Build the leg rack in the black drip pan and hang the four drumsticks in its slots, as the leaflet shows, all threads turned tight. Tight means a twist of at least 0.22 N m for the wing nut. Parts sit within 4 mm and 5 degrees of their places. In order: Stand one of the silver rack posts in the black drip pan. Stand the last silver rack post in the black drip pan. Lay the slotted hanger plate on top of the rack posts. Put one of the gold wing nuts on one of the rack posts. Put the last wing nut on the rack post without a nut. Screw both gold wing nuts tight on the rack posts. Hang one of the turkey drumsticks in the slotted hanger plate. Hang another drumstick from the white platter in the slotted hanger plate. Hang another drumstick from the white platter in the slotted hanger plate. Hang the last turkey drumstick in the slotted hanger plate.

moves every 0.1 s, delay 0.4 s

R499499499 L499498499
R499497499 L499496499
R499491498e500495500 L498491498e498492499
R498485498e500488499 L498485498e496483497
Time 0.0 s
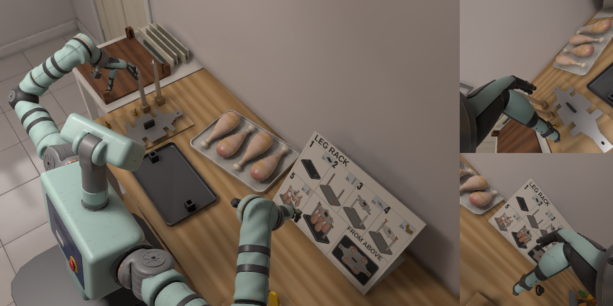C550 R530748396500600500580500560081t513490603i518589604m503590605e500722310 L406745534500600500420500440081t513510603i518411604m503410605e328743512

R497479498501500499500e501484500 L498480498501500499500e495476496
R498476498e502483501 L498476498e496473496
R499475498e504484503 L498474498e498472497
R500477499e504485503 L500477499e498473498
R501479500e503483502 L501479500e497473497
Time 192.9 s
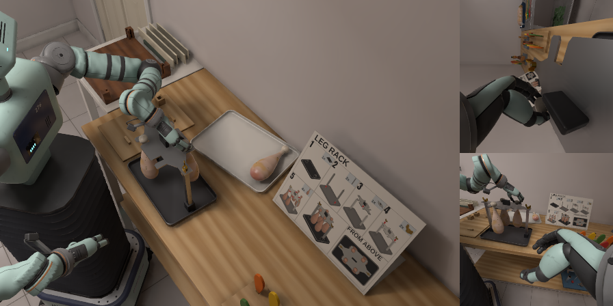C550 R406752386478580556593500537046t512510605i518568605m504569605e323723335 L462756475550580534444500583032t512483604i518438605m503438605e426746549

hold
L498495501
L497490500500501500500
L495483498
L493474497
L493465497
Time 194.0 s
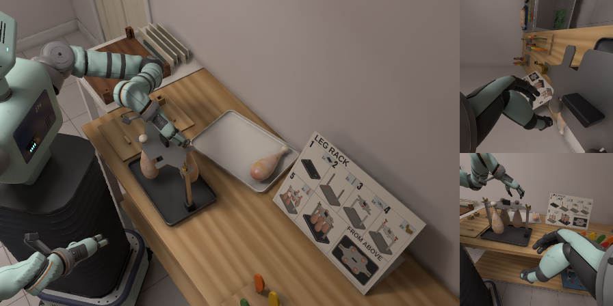C550 R406752386478580556593500537046t512510605i518568605m504569605e323723335 L459743474550580533445500583046t512490605i518431605m503431606e431735545

L499438502e501452492
L499439501500500500500e498453492
L499440501e496457489
L499444502e494463489
L498457502
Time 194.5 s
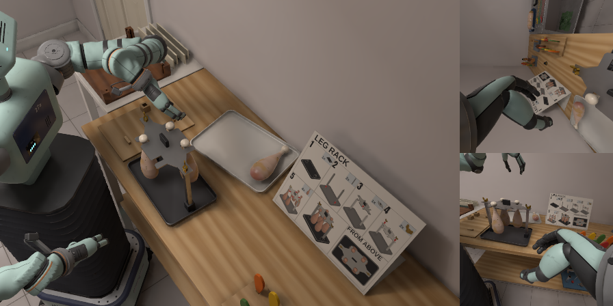C550 R406752386478580556593500537046t512510605i518568605m504569605e323723335 L459711473550580533445500583046t512490605i518431605m503431606e435707541

L498473502
L499488502
hold
L500499501
hold
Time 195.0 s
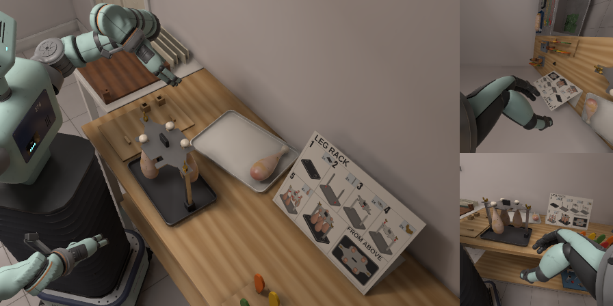C550 R406752386478580556593500537046t512510605i518568605m504569605e323722335 L458682473550580533445500583046t512490605i518431605m503431606e432688537

R498499501
R499502501e501506500 L499503502e498498505
R499508501e502511499 L500509502e495496511
R500514501e502516499 L500515501e495499511
R500519501e502521499 L501519501500500501500e496504510
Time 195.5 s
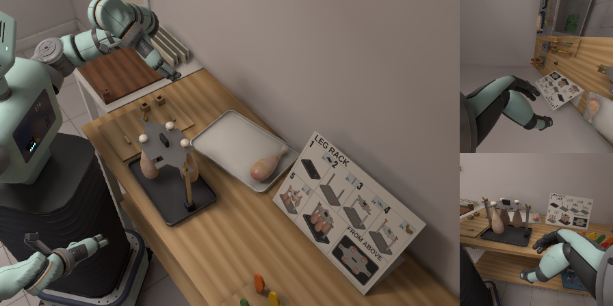C550 R406752386478580556593500537046t512510605i518568605m504569605e323722335 L459681473550580533445500583046t512490605i518431605m503431606e432688537

R500523501500500501500e502524500 L501522501e497508509
R500527502e502527500 L500528501e499513509
R499522502e502524500 L499522502e500513506
R499519501e501523500 L499519502e501514504
R498519501e501524500 L499520502e502515503
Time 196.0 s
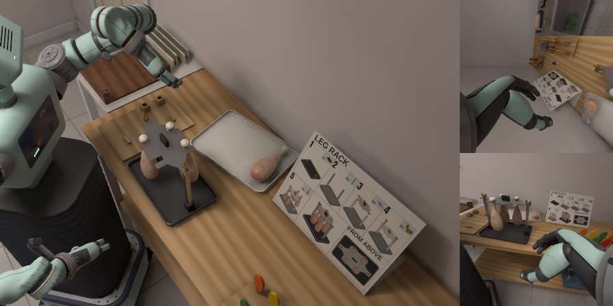C550 R406760386478580556593500537046t512510605i518568605m504569605e324732335 L460690473549580534444499583046t512490605i518431605m503431606e430689543

R499517501e502522500 L499518501e502515502
R499518501e502523499 L499517501e503515501
R499519502e502525500 L499519502e503516502
R499517502e502523500 L499518502e503515502
R499515501e502521500 L498515502e503514501
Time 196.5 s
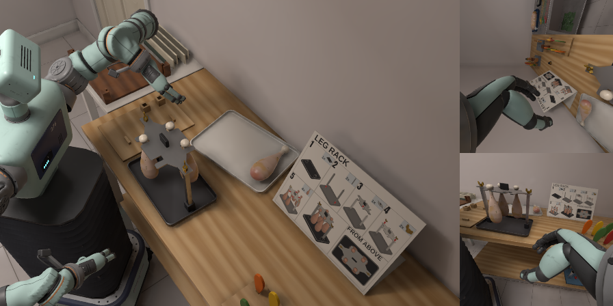C550 R406773386477580556593501537046t512510605i518568605m504569605e324745335 L460703473549580534444499583046t512490605i518431605m503431606e430696545

R499515501e502521500 L498514501e503514500
R499515501e503522500 L499516501e503515500
R499517501e502524500 L499517502e503516501
R499517501e502525500 L499517502e503516501
R498516501e502525500 L498517501e502515501
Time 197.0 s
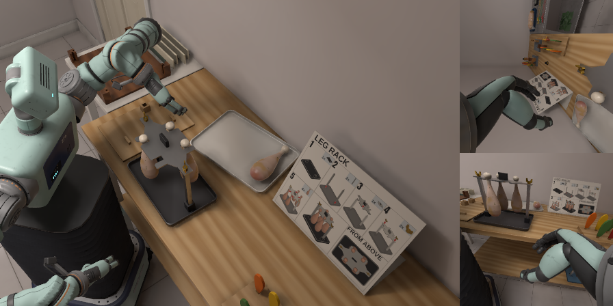C550 R406784386477580556593501537046t512510605i518568605m504569605e324758335 L460714473549580534444499583046t512490605i518431605m503431606e432704546

R498515501e502525500 L497515502e501515501
R498512502e503525500 L496511502e501515499
R498506502500500499500e502518500 L496505502e500510499
Re501508500 L496499502500500499500e498502501
R498498501 Le498498501
